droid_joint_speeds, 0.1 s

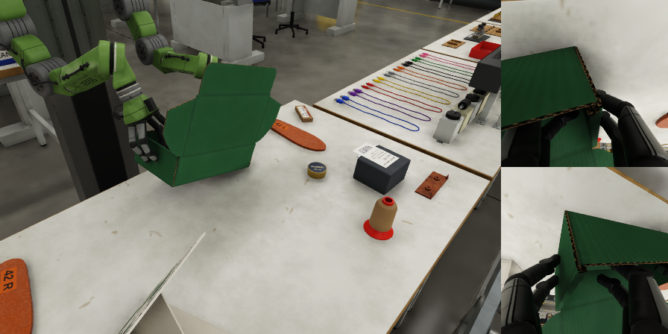R joints -14 -15 50 83 145 110 45, 551 -75 137, 44 12 -89, -39 92 -7, 55, tips 18 -42 147, 18 30 147, -18 27 146, -18 -49 146. L joints 0 -24 50 75 28 -84 -68, 547 177 42, 49 -7 -87, 6 100 -5, 14, tips 18 7 147, 18 -22 144, -18 -16 144, -18 15 150. Torso joints 792. Base. Camera 1258 -469 663, -55 58 -60, 71 70 3

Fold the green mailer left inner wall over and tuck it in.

[-0.26, 0.30, 0.06, -0.34, -0.07, 0.16, -0.53, 0.65, 0.000, -0.045, 0.004, 0.000, 0.000, 0.000, 0.000, 0.000, 0.000, 0.000, -0.064, -0.005, 0.00, 0.02, -0.01, -0.02, 0.00, 0.00, 0.00, 0.96, 0.001, -0.016, -0.010, 0.000, 0.000, 0.000, 0.000, 0.000, 0.000, 0.000, 0.000, 0.000, -0.001, 0.000, 0.000, 0.00]
